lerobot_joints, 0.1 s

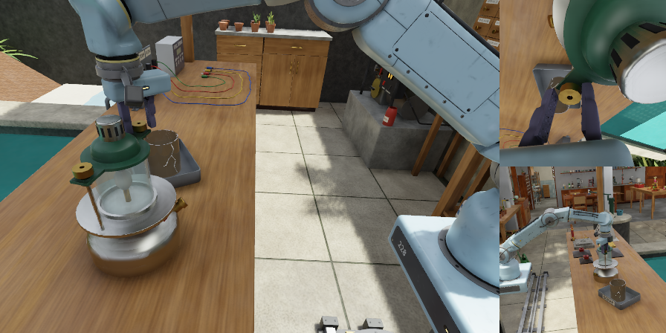R joints 15 52 13 52 -38 92 14, 717 -117 233, 1 0 -100, 72 70 1, 33. Torso joints 577. Base. Camera 504 343 460, -1 -84 -55, -100 -2 5
{"j1.pos": 15.5, "j2.pos": 51.9, "j3.pos": 13.3, "j4.pos": 51.7, "j5.pos": -38.0, "j6.pos": 91.7, "j7.pos": 13.9, "grip.pos": 46, "t1.pos": 576.5, "forward.pos": 0.0, "left.pos": 0.0, "turn_left.pos": 0.0}

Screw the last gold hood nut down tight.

{"j1.pos": 17.4, "j2.pos": 50.9, "j3.pos": 18.0, "j4.pos": 54.5, "j5.pos": -41.1, "j6.pos": 90.6, "j7.pos": -11.1, "grip.pos": 46, "t1.pos": 576.5, "forward.pos": 0.0, "left.pos": -0.1, "turn_left.pos": 0.0}
